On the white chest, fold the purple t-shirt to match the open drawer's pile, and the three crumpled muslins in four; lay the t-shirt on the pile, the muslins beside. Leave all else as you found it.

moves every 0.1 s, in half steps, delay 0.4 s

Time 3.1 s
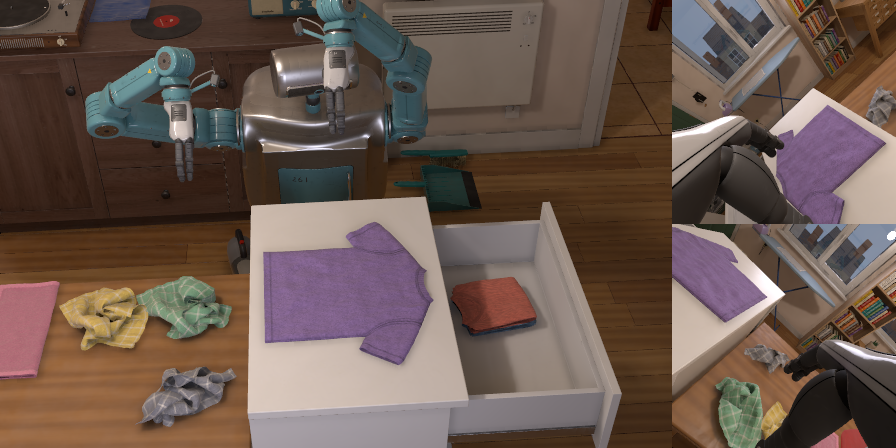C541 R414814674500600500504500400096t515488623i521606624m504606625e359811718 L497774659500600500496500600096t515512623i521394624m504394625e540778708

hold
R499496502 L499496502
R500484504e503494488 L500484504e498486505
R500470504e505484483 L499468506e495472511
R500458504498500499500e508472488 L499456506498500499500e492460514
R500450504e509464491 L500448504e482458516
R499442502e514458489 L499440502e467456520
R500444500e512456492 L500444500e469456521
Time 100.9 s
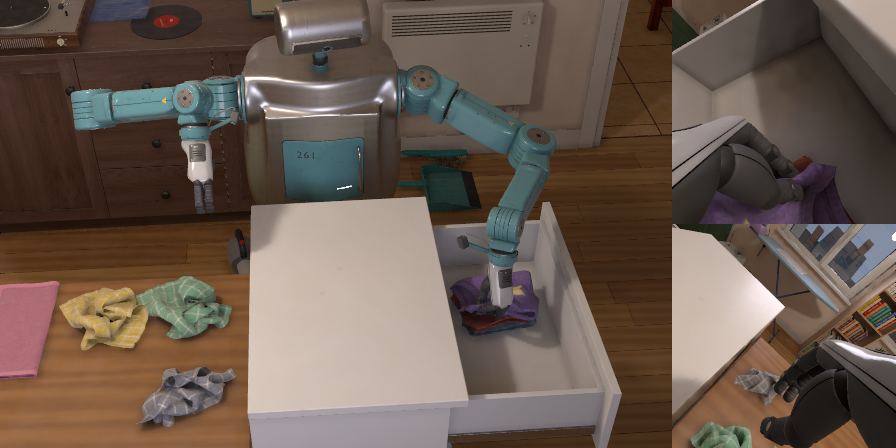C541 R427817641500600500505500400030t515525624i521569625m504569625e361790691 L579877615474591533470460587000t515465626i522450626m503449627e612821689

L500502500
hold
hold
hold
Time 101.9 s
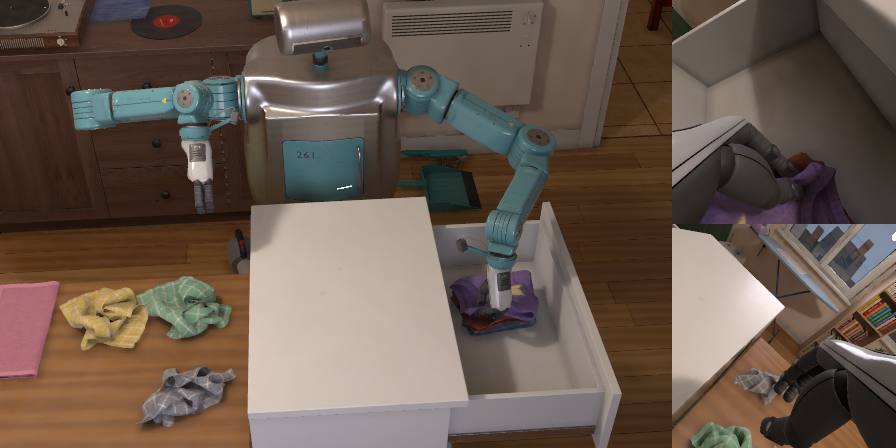C541 R427817641500600500505500400030t515525624i521569625m504569625e361790691 L579880616474591533470460587000t515465626i522450626m503449627e612822689

L507458494492512492500t500505500i500494500m500493500
L507458499492510492500
L508458506492508494500
L506458511492508494500
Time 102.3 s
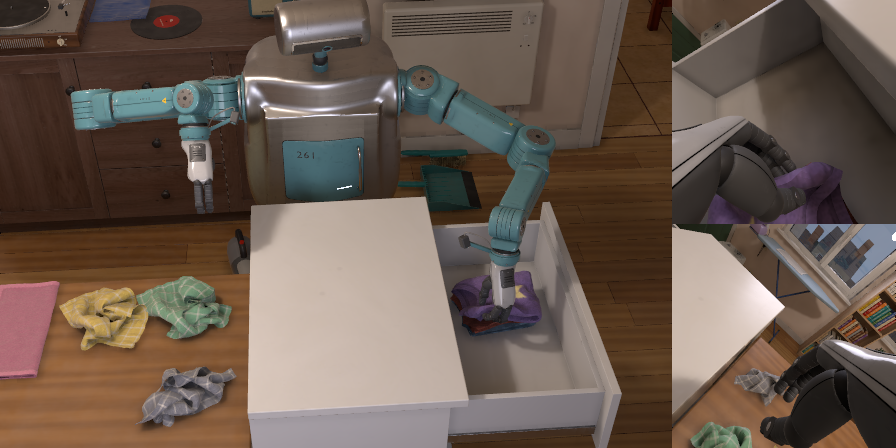C541 R427817641500600500505500400030t515525624i521569625m504569625e361790691 L580873612477592531472463588025t515474624i521434625m504434625e611820687

L506458516492508494500
L508458517492508492500
L506460520492508492500
L505460522492508494500
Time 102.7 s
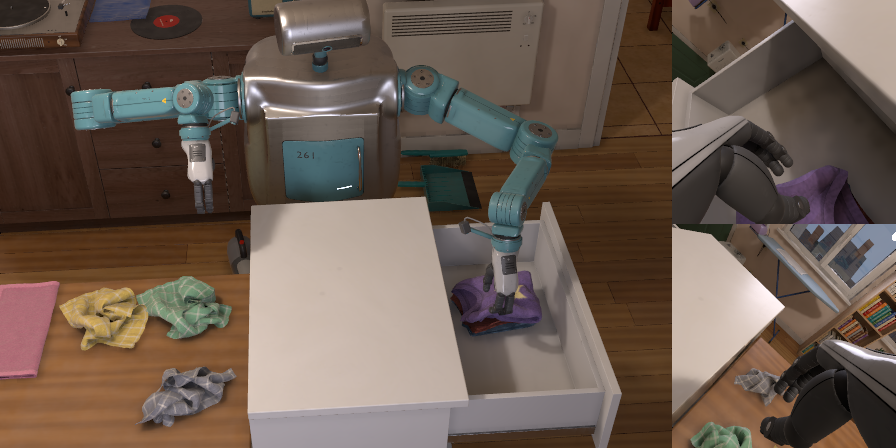C541 R427817641500600500505500400030t515525624i521569625m504569625e361790691 L582864612484595527476469592037t515479624i521427625m504427625e613817689

L506460525492508494500
L506460525492508494500
L505462524492508492500
L504464526492508492500
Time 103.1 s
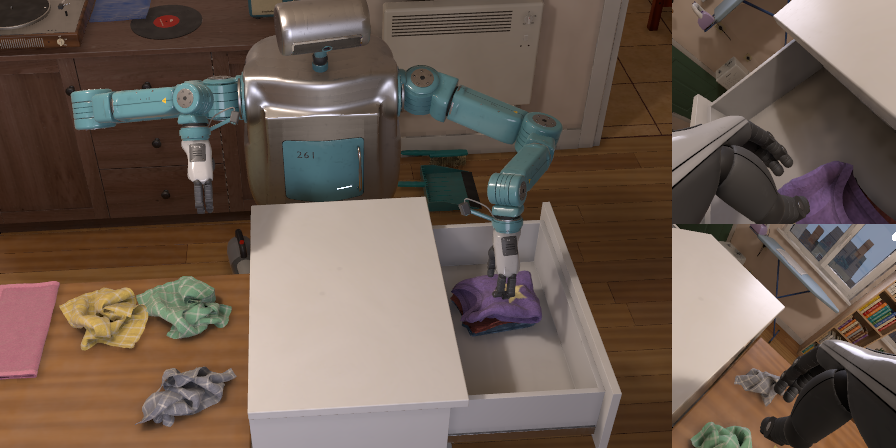C541 R427817641500600500505500400030t515525624i521569625m504569625e361790691 L584856615490597522480476595037t515479624i521427625m504427625e616814693

L504466526493506497500
L504466526494506499500
L504466526494506499500
L505466528494504499500
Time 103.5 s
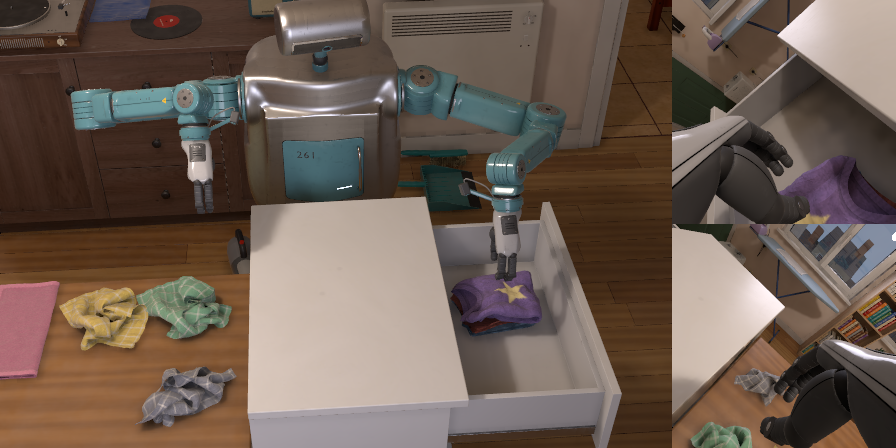C541 R427817641500600500505500400030t515525624i521569625m504569625e361790691 L585847620496599516485483597037t515479624i521427625m504427625e619811699

L504468530494504499500
L503468532494504499500
L503470532494504499500
L502470534494504499500
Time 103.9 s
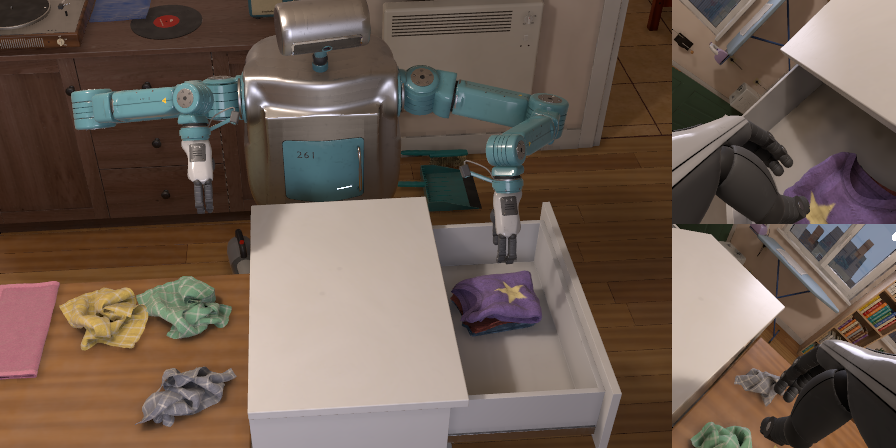C541 R427817641500600500505500400030t515525624i521569625m504569625e361790691 L586840625499599511489489599037t515479624i521427625m504427625e621808705

L502470534494506499500
L502472534494506499500
L502478529496504500500
L499484522496502500500
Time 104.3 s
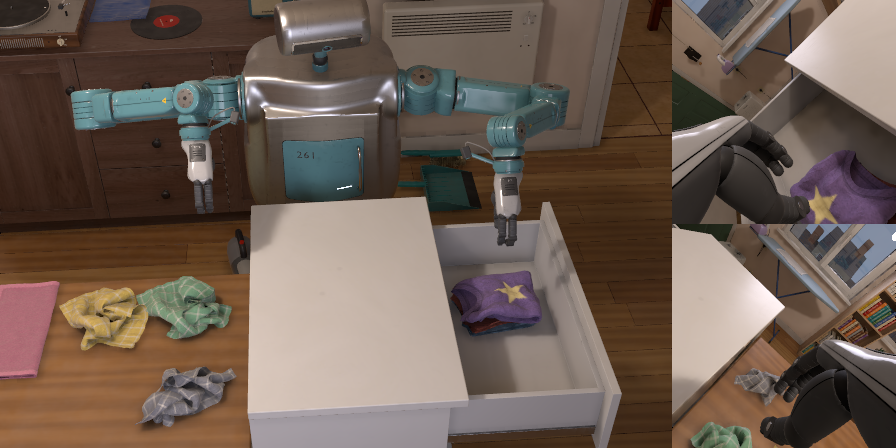C541 R427817641500600500505500400030t515525624i521569625m504569625e361790691 L587834631500600506492494599037t515479624i521427625m504427625e623804712

L500492511
hold
hold
hold
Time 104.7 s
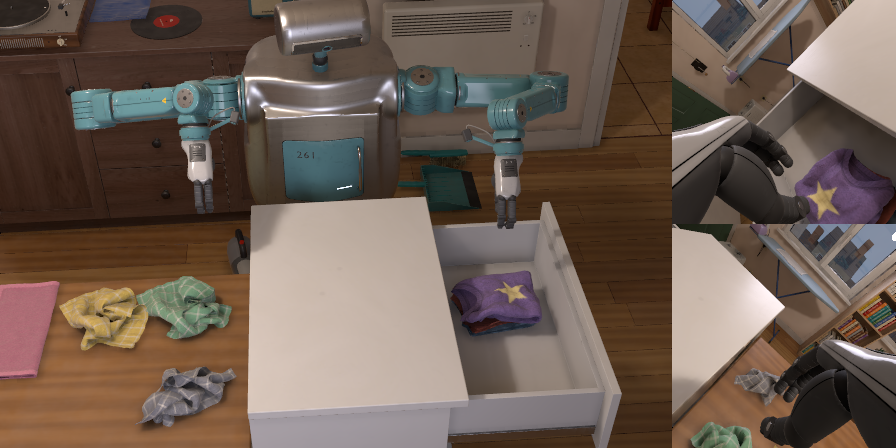C541 R427817641500600500505500400030t515525624i521569625m504569625e361790691 L588828639501600501496499600037t515479624i521427625m504427625e624801721

R485510500500494500500t500501500
R467522501500486500500t501510498i500495499m500497499
R448538503500476500500t500502500i500498500m500498500
R438548505500470500500t501506499i500496499m500497499
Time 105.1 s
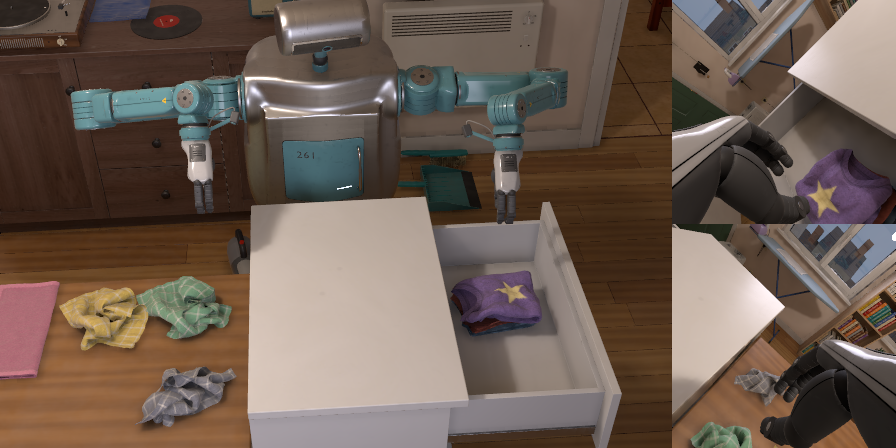C541 R427817641500600500505500400030t515525624i521569625m504569625e361790691 L587827640500600500496500600037t515479624i521427625m504427625e624800723

R435554508500468500500t501515495i499490497m500494498
R435556508500468500500t500501500i500499500m500499500
R438556507500466500500t500507498i500495499m500497499
R442558507500466500500t499489503i501506502m500502501
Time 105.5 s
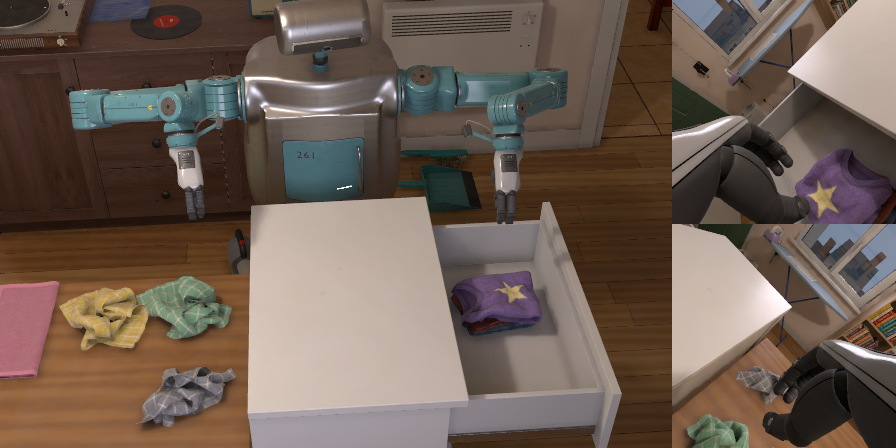C541 R420823641500600500517500401023t515529624i521567625m504567625e357795699 L587827640500600500496500600037t515479624i521427625m504427625e624800723

R444560508500466500500m500502501
R448560510500466500500
R451562511500466500500
R453562512500466500500
